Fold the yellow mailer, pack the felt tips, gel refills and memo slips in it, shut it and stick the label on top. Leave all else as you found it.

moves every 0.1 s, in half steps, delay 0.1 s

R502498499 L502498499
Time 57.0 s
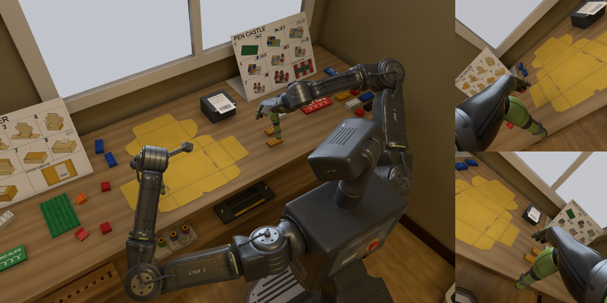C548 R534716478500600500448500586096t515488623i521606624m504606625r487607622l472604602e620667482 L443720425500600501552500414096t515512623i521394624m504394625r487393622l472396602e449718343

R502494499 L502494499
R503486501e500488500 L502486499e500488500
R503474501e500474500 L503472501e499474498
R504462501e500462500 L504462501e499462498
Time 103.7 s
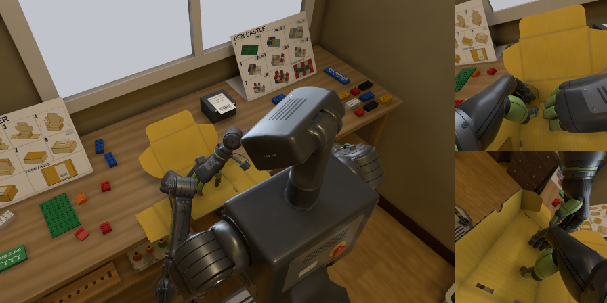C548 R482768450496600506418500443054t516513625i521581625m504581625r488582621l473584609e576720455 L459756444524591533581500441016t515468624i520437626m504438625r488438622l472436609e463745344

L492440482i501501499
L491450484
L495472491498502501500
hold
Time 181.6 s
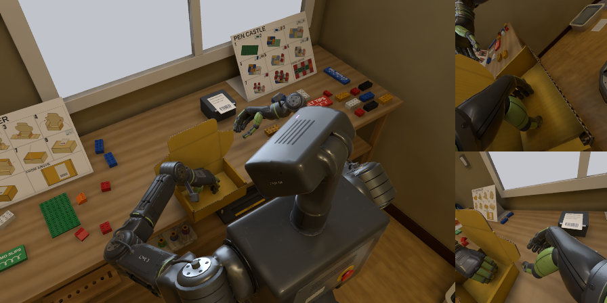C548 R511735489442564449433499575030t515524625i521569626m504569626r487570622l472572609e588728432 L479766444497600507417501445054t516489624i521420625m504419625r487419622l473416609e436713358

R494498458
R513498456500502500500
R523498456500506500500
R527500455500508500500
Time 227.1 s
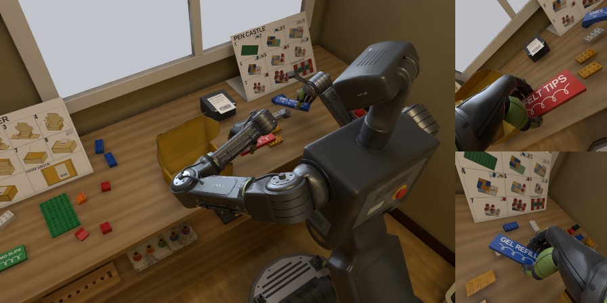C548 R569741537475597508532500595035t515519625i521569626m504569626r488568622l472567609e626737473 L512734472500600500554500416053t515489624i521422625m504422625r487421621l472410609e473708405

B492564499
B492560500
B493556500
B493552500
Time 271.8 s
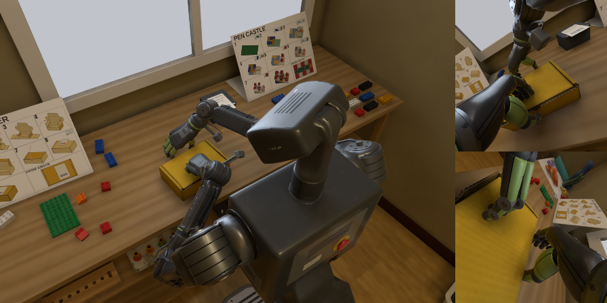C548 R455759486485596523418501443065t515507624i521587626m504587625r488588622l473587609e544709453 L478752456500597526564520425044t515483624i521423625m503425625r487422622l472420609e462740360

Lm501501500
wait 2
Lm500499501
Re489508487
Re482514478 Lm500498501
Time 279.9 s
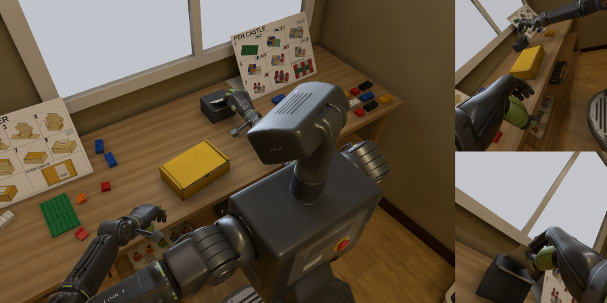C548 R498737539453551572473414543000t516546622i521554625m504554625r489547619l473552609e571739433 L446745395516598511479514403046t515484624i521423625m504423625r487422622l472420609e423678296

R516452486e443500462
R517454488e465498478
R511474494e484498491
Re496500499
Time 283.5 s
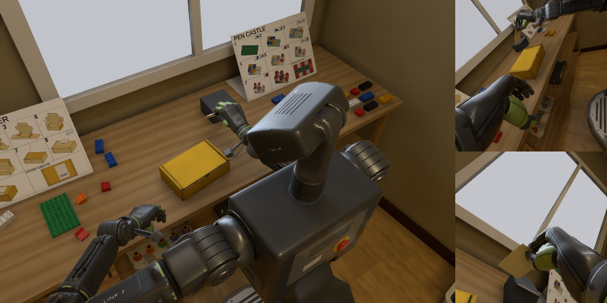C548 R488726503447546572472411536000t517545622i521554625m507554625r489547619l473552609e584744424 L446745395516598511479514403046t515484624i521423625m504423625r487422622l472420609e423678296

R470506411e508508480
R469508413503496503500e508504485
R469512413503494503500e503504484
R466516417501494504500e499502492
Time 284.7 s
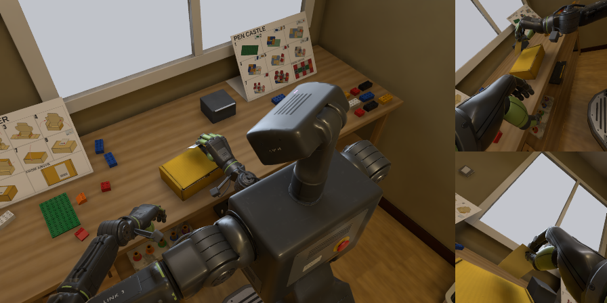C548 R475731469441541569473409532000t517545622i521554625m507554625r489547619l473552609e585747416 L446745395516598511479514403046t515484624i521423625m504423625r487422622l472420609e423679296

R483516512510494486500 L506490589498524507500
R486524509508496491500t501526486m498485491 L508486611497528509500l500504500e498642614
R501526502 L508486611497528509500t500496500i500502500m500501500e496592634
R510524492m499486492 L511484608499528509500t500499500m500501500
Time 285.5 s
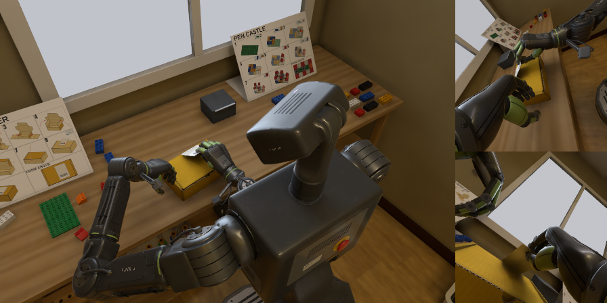C548 R475740468442541570467409526000t516545622i521554625m503553625r489547619l473552609e587746417 L449740436508600503443507418033t515477624i521430625m504429625r487427622l472425609e423711340

R511526488 L509486604499528509500i500499500
R511526488 L510486606499528511500
R509524491 L513486601499526511500
R506516494 L531490580500516506500
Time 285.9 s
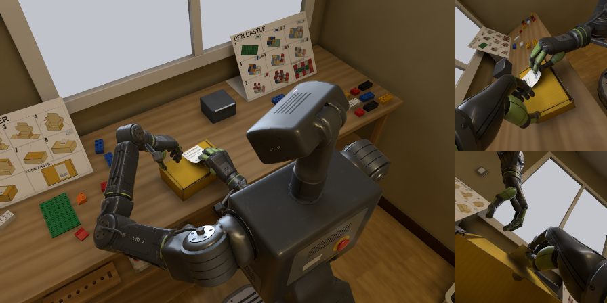C548 R477746465441541570467409526000t516545622i521554625m502553624r489547619l473552609e590747415 L450738459502600500427501432036t515478624i521428625m504428625r487427622l472425609e429707368

L552494556
L561502545
L561510543
L556528536
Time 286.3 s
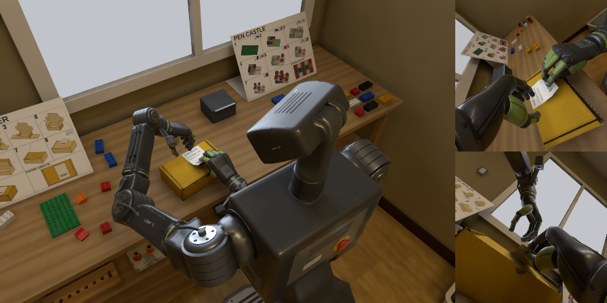C548 R478748465441541570467409526000t516545622i521554625m502553625r489547620l473552609e590747415 L461737471500600499424500435036t515479624i521428625m504428625r487427622l472425609e438703384

Ri498476487m503489494r500499499 L547540528
L530530513
hold
Rt501526487m501487493 L501498497
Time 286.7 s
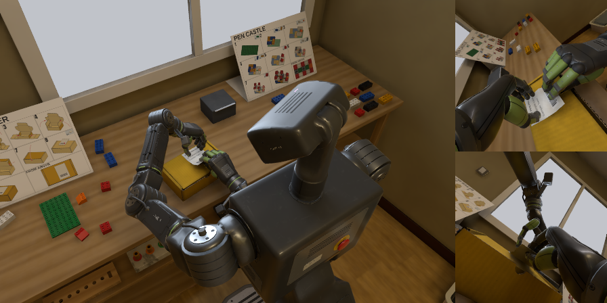C548 R478748465441541570467409526000t516545622i521554625m504554625r488547619l473552609e590747415 L469744477500600499424500435036t515479624i521428625m504428625r487427622l472425609e445705389

hold
hold
hold
hold
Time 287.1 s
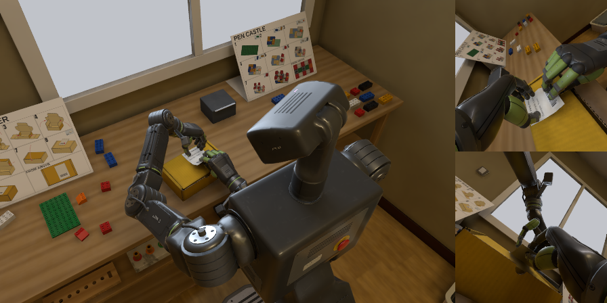C548 R478748465441542570467409526000t516545623i521554625m503553625r488547619l473552609e590747415 L469744476500600500424500435036t515479624i521428625m504428625r487427622l472425609e445705389

L499498498
hold
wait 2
R504498492
R506498485
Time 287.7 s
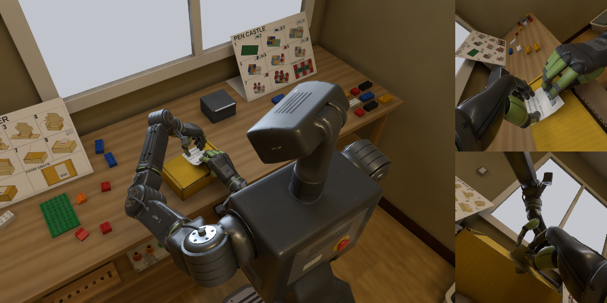C548 R478748465441541570467409526000t516545623i521554625m503553625r488547619l473552609e590747415 L469744476500600500424500435036t515479624i521428625m504428625r487427622l472425609e445705389

R504498488 L501510497
L501524497
L503532497
L503528497
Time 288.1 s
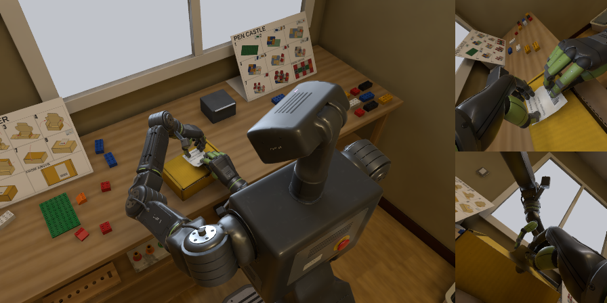C548 R479748463441541570467409526000t516545623i521554625m503553625r488547619l473552609e591747414 L469747476500600500424500435036t515479624i521428625m504428625r487427622l472425609e445706389

Rt500527485i498475486m502488493 L501516497
hold
hold
hold
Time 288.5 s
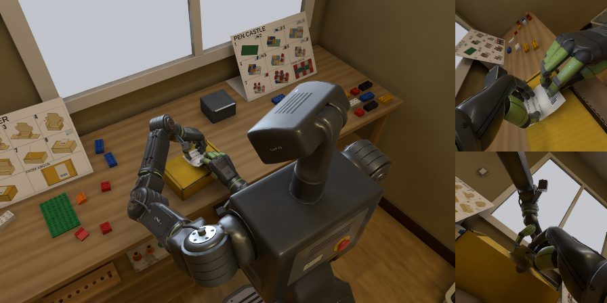C548 R479748463441542570467409526000t515545623i521554625m501553624r488547619l473552609e591747414 L469749477501600501424501435035t515479624i521429625m504428625r487427622l472425609e446707389

R498490501 Li500498501
R497484503
R497486503
hold
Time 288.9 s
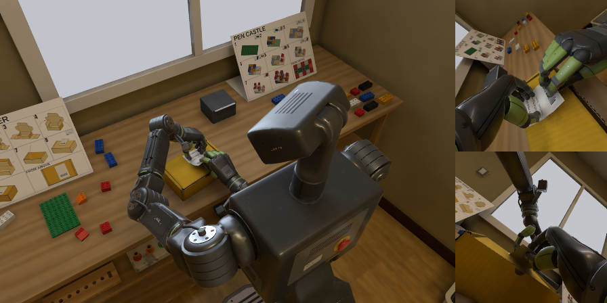C548 R478747463441542570467409526000t515544623i521554625m501553624r488546619l473552609e590747414 L469749477501600501424501435035t515479624i521429625m504428625r487427622l472425609e446707389

Li501497501
hold
hold
hold
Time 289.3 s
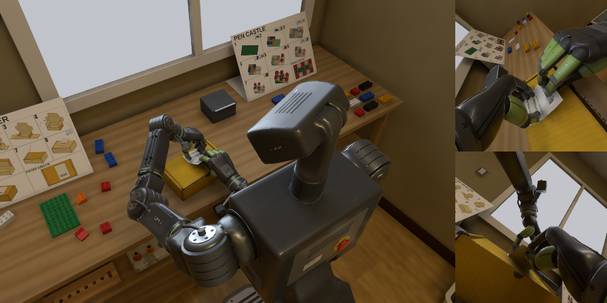C548 R478746464441542570467409526000t515545623i521554625m501553624r488546619l473552609e590747414 L469749477501600501424501435035t515479624i521429625m504428625r487427622l472425609e446707388

hold
R499496498 Li501497500
hold
hold
Li501497501
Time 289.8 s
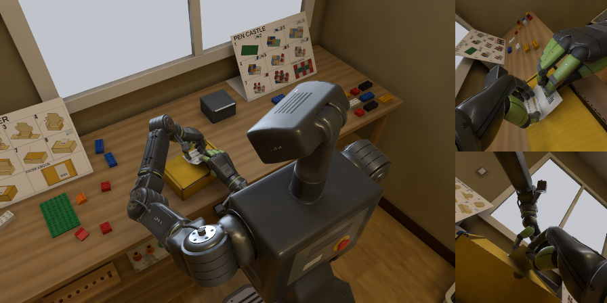C548 R478746464442542570467409526000t515545623i521554625m501553624r488546619l473552609e590747414 L469749477501600501424501435035t515479624i521429625m504428625r487427622l472425609e446707388

hold
Rt500514494i499487494m503494497 Li501496501
Rt501500500i500499500m500499500
Rt500498500i500502500m499502500r500502500l500502500
Rt500496500i500504500m499504500r500505500l500505500
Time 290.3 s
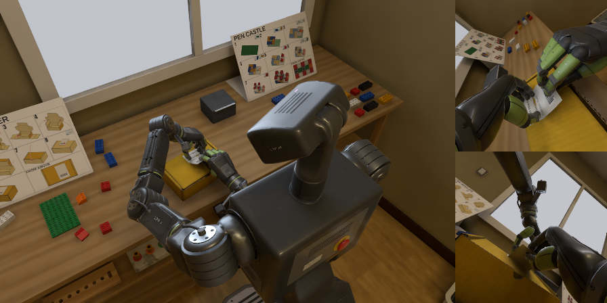C548 R478746464441541570467409526000t515543623i521555625m502553625r488546619l473552609e590747414 L469749477501600501424501435036t515479624i521429625m504428625r487427622l472425609e446707388

R501500497t500492500i500508500m499509500r500507500l500511500 Li502496501
Rt500490500i500508500m500507500r499511502l500508500
Rt500490501i500504500m501505500r499510502l500507500 Li501497501
Rt500492501r499508502l500504500
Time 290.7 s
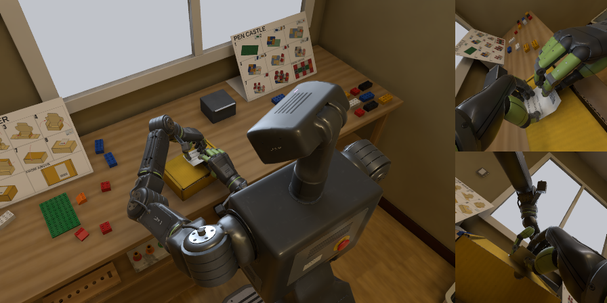C548 R478746463441542570467409526014t515533623i521563625m501562625r488556620l473562609e590747414 L469750477501600501424501435036t515478624i522427625m504428625r487427622l472425609e446707388

R506498494t500493500i501500500m502501500r500506501l499503500 Li500498501
R514498485t499496500m502501500r500504501
R520498477t499497500i500502500m502502500r500503501l500502500
R523498473 L503508495i500499500
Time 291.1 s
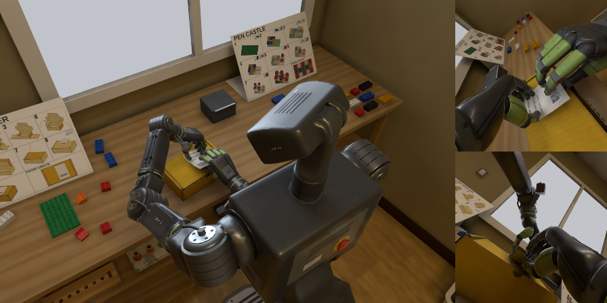C548 R479746462441542570467409526023t515525624i521563625m503563625r488563621l472565609e591747413 L469750476500600500424501435036t516478624i522427626m504428625r487427622l472425609e446707389

R523496473t500502500i500502500m500502500r500502500l500502500 Lt498500501
R521496474t500503500
R519496475t500502500i500502500m500502500r500502500l500502500
R522496476 Lt499500500i500501500
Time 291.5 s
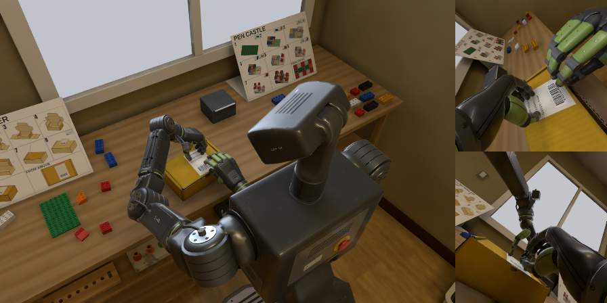C548 R484745456441541570467409526023t515527624i521565625m504565625r487566621l473567609e596747410 L469750476500600500424500435036t515478625i521427626m504428625r487427622l472425609e446707388

R517498482
hold
R501498497
Li500501499
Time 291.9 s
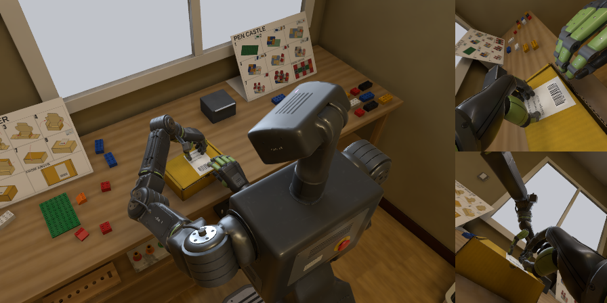C548 R487745453441541570467409526024t515527624i521566625m504567625r487566622l473569609e600747408 L469750476500600500424500435036t515479625i521427626m504428625r487427622l472425609e446707389

hold
R513498502496496493500 L499496496t499499499i499501499
R538498506487490485500 L499478496
R558496510482484478500e576472525 L506468492i500500501
R564494508482480477500e584460550 L517476482t501501500
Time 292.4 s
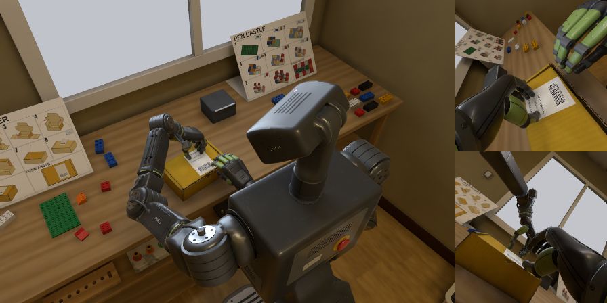C548 R492746454442550564459414530025t515527624i521566625m504567625r487567622l473569609e604745408 L469747476500600500424500435035t514478624i520428625m504428625r487427622l472425609e446707389

R564494508480480477500e582446568 L524490471e483508480
R561496507480482477500e575432580 L523496469
R559496508480482477500e570418584 L517496475
R558498510479482475500 L508498487
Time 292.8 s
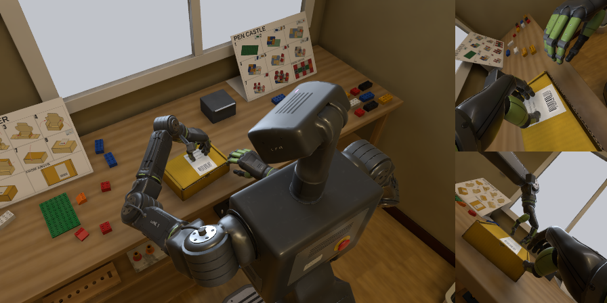C548 R506745456444568547441427534025t515527624i521566625m504567625r487567622l473569609e622734422 L474745471500600500424500435036t515478624i521428626m504428625r487427622l472425609e442708385

R560498509479482475500 L503504495
R560498509479480475500 L501516497
R558498508479480475500 L499524498
R558498510479482475500 L499526498
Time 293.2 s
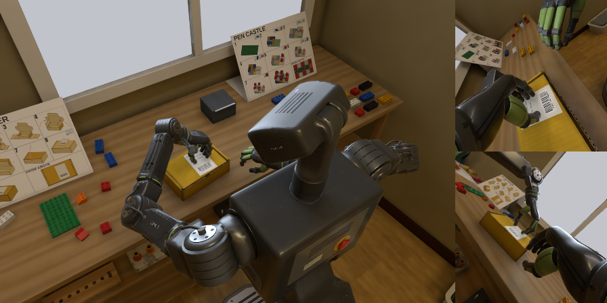C548 R519746458452583528424445534025t515527624i521566625m504567625r487567622l473569609e635713438 L475748470500600500424500435036t515478624i521428626m504428625r487427622l472425609e442709383

R558498508480482477500 L499518498
R558498508480482477500
R551498508480484479500 L499508496i500499500
R543498509484486482500
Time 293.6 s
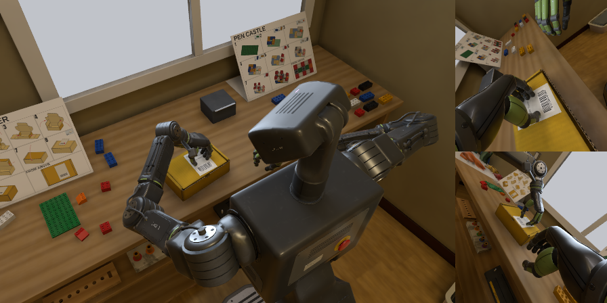C548 R532746459465593510412464530025t515527624i521566625m504567625r487567622l473569609e642689445 L475750470500600500424500435035t515478624i521429626m504428625r487427622l472425609e443711383

R538500506486488484500
R538500506486490484500 L499504496i500498500
R538500506486488484500 L499498496m499499501
R537498504484486484500 L499492496t500500501
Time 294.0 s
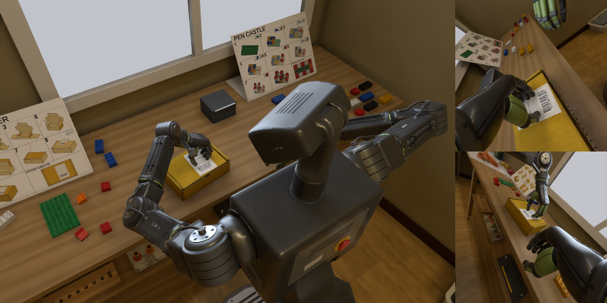C548 R541747461477597497406478526025t515527624i521566625m504567625r487567622l473569609e644678445 L475750470500600500424500435035t515478624i521429625m504428625r487427622l472425609e443711383

R530496501487488487500 L499482496
R516496497494494494500 L499474496i500501500
L504474492m501500500
L513484483t500500499
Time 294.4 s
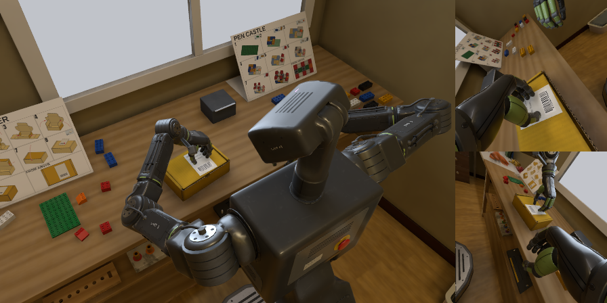C548 R547747462484598489403487521025t515527624i521566625m504567625r487567622l473569609e645675444 L475747470500600500424500435036t515479625i521428625m503428626r487427622l472425609e442710383

L520492472
L523498469
L521496474
L511498484
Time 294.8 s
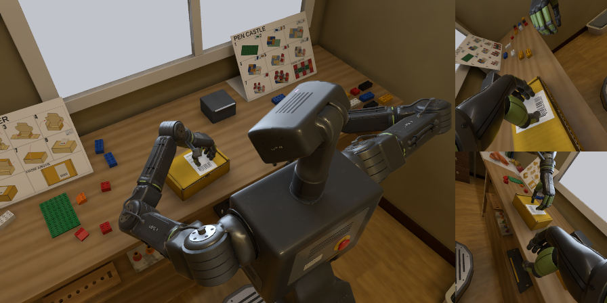C548 R547747462484598489403487521025t515527624i521566625m504567625r487567622l473569609e645675444 L479745465500600500424500435036t515478624i521428625m504427626r487427622l472425609e441711380

L502502493
R499498498 L499514498
L499524498
L499526498
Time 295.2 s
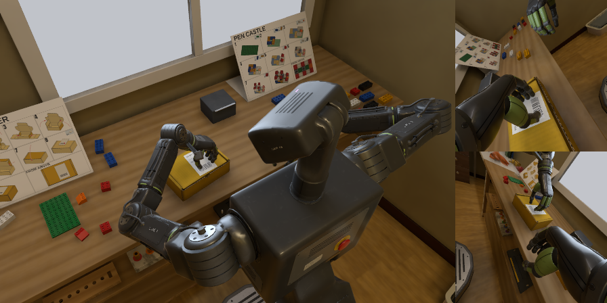C548 R547747462484598489403487521025t515527624i521566625m504567625r487567622l473569609e645675444 L480747464500600500424500435036t515479624i521428625m504427626r487427622l472425609e441712379

L499522498
hold
L498508494
hold
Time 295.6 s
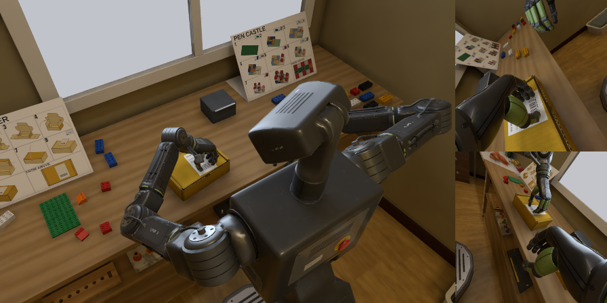C548 R547747462484598489403487521025t515527624i521566625m504567625r487567622l473569609e645675444 L480750464500600501424500435035t515479624i521429625m504429625r487427622l472425609e442714379

hold
Lt500499501i500499500m499499501
hold
hold
L497508497
hold
Lm500499501
R497498499 Lt501500500
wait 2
Lm500498501
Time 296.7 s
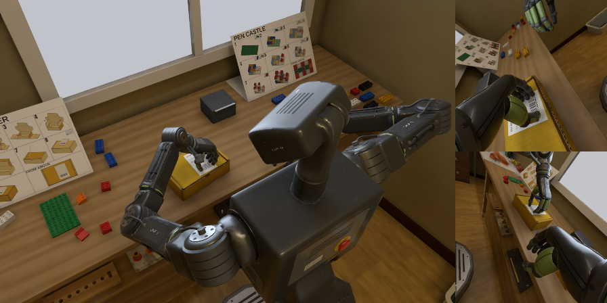C548 R547747462484598489403487521025t515527624i521566625m504567625r487567622l473569609e645675444 L480750464500600500424500435035t515478625i521428625m504429625r487427622l472425609e442714379

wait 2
L497506497
L496502499
L488500508m500498501
L479500520t500500499
R499498496 L474500523
L474500523m500498501
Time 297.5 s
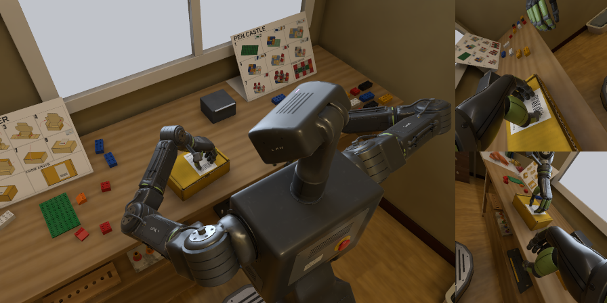C548 R547747462484598489403487521025t515527624i521566625m504567625r487567622l473569609e645675444 L478750467500600500424500435035t516478625i521428625m504428625r487427622l472425609e442713380

L473500526
L473500526t500500501
L475500525
L475500525
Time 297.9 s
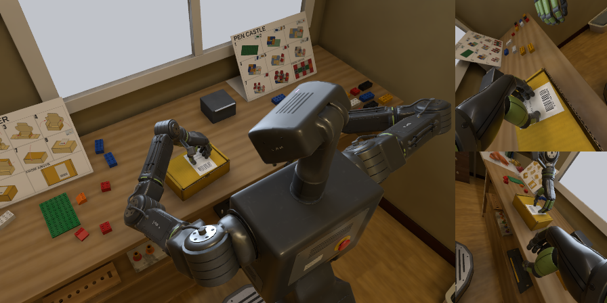C548 R547747462484598489403487521025t515527624i521566625m504567625r487567622l473569609e645675444 L473750472500600500424500435035t515478624i521428625m504428625r487427622l472425609e444710385

L475500525
L474500523
L482486515
L489468506
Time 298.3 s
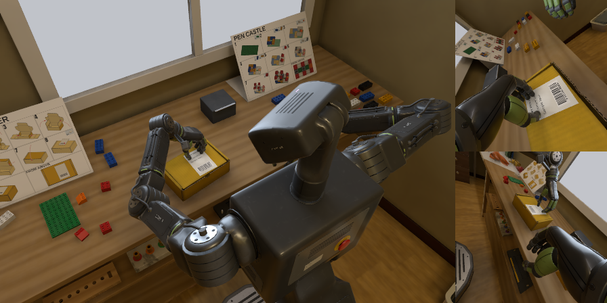C548 R547747462484598489403487521025t515527624i521566625m504567625r487567622l473569609e645675444 L468749478501600500424500435035t515478625i521428625m504428625r487427622l472425609e447706390

L498452501
L499450496m500501499
L499466496
L499486498m500501499
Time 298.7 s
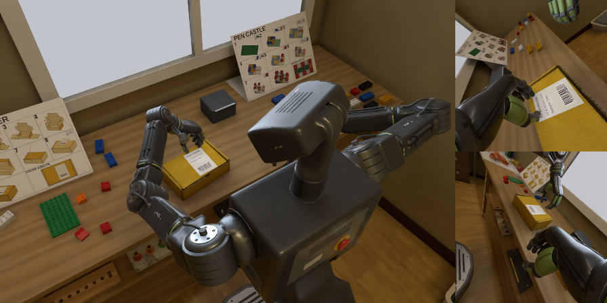C548 R546747462484598489403487521025t515527624i521566625m504567625r487567622l473569609e645675444 L467742479500600500424500435036t515478625i521428625m504427626r487427622l472425609e446702391

L499496498
hold
hold
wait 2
R499498498 L499498496
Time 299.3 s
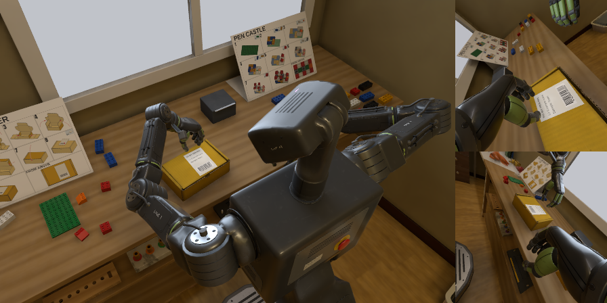C548 R547747462484598489403487521025t515527624i521566625m504567625r487567622l473569609e645675444 L467740479500600500424500435035t515478625i521428625m504428625r487427622l472425609e445702391

hold
L499498496
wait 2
Rt500490500i500510500m500510500r500511500l500511500 L493496460508490491500t500510499i500491500m500491500r500491500l500491500e465528451
Rt500482500i500518500m500517500r500516500l500517500 L487494424515480480500t500513499i500488500m500488500r500488500l501490500e437556399
Rm500516500r500515500 L482494403517476475500t500511500
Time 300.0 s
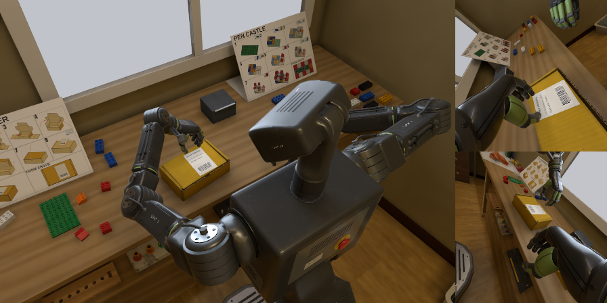C548 R547747462484598489403487521035t515522624i521572625m504572625r487572622l473575610e645675444 L466740474504600503427505432045t515483624i521423625m504423625r487423622l472420610e442704387

Rr500509500l500508499 L486492401517474475500l500496500
Rm500503500 L487494403517474475500l499497500
L488494407516474473500
L487496405516476473500
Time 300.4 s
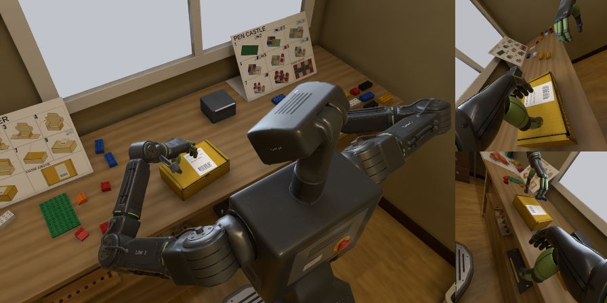C548 R546747462484598489403487521060t515509624i521584625m504584625r487585622l473586609e645675444 L463739455519596519444526421060t515491625i521416625m504416625r487416622l472413609e431716359

L487496405517476475500
L487494403517474475500
L487494403516474473500
L487496405516476473500
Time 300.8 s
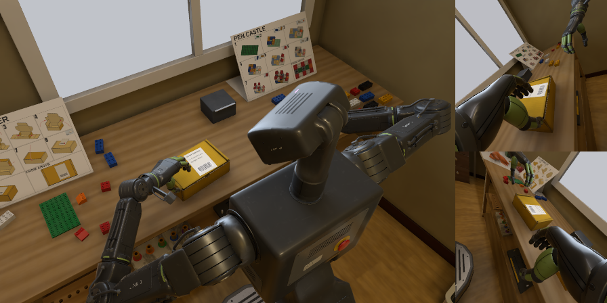C548 R546747462484598489403487521060t515509624i521584625m504585625r487585622l473587609e645675444 L461737435530588536466545417060t515491625i521416625m504416625r487415622l472413609e430721329

L488496407517476475500
L490496413516476478500e527458377
L490498419514478478500
L489498423514478478500
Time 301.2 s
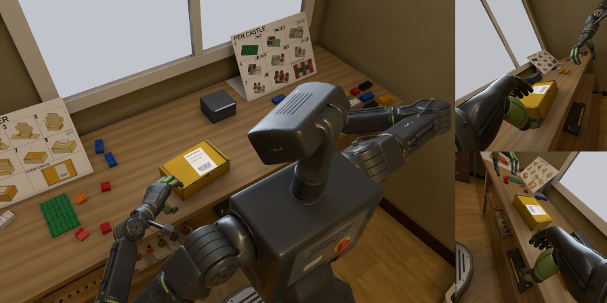C548 R546747462484598489403487521060t515509624i521584625m504585625r487585622l473587609e645675444 L458736417537577552489559420060t515491625i521416625m504416625r487415622l472413609e435714301

L489498422516478478500
L489498430513480481500
L492500458507488489500
hold
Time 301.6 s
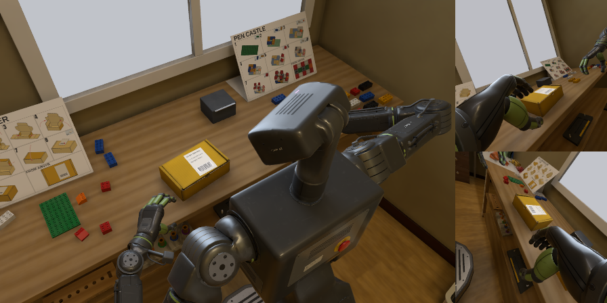C548 R547747461484598489403487521060t515509624i521584625m504585625r487585622l473587609e645675444 L457736402538566565510567426060t515491625i521416625m504416625r487415622l472413609e455717282

hold
hold
hold
hold
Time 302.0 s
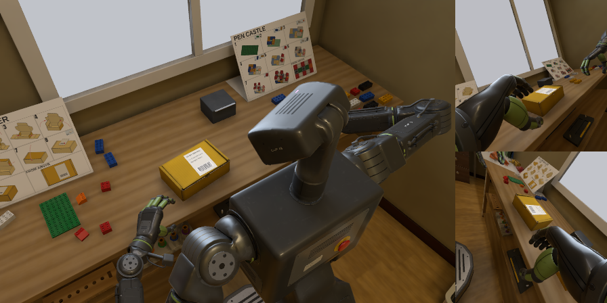C548 R546747462484598489403487521060t515509624i521584625m504585625r487585622l473587609e645675444 L456736402538566565511567426060t515491625i521416625m504416625r487415622l472413609e458718281

L500500500
hold
hold
hold
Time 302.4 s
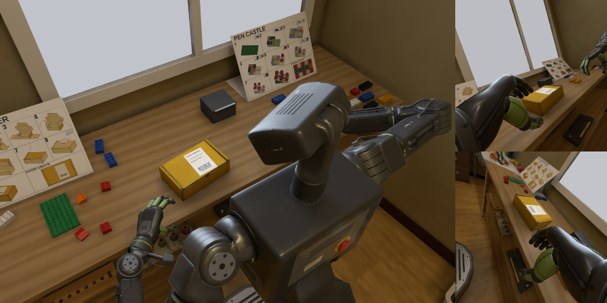C548 R546747461484598489403487521060t515509624i521584625m504585625r487585622l473587609e645675444 L456736402538566565511567426060t515491625i521416625m504416625r487415622l472413609e458718281

hold
hold
hold
hold
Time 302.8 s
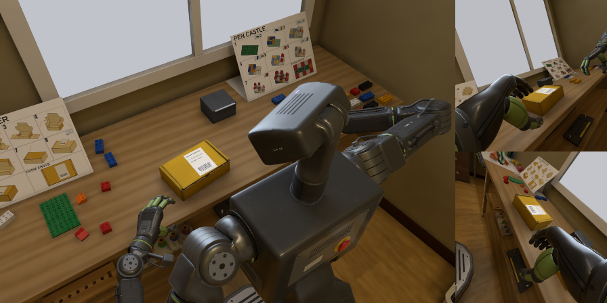C548 R546747461484598489403487521060t515509624i521584625m504585625r487585622l473587609e645675444 L456736402538566565511567426060t515491625i521416625m504416625r487415622l472413609e458718281

done
